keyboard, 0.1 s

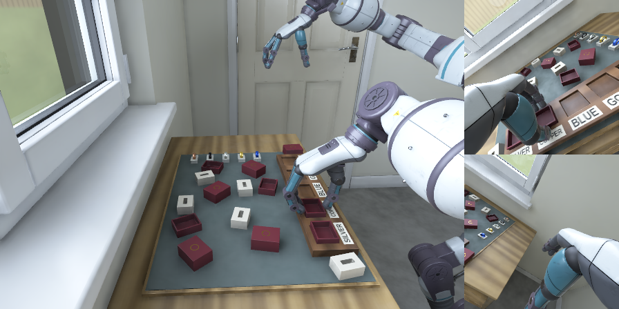R 200 187 1143, 0 100 0, -100 0 -5, 119, tips 21 -14 152, 30 130 154, 6 130 155. L 178 400 566, 1 100 1, 100 -1 3, 43, tips 21 -26 153, 33 -89 155, 9 -89 155. Base. Camera 452, -1 44 90, 100 1 0

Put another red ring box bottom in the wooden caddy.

L> r1 z5 thumb 0 1 0 index 0 -1 0 middle 0 -2 0
